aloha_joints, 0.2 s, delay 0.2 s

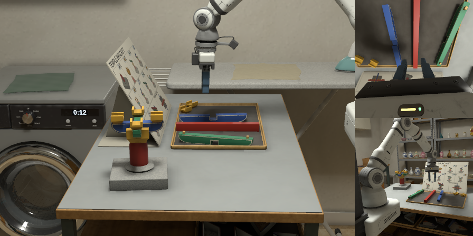R joints 20 35 97 1 46 -27, 594 -189 147, 3 1 -100, -10 99 1, 34. Torso joints 557. Base. Camera 534 1645 648, 8 -95 -31, -100 -8 -2
[0.347, 0.617, 1.693, 0.025, 0.809, -0.465, 0.31, 0.557, 0.000, 0.000, 0.000]

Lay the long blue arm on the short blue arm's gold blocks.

[0.473, 0.691, 1.719, 0.010, 0.732, -0.583, 0.31, 0.557, 0.000, 0.000, 0.000]
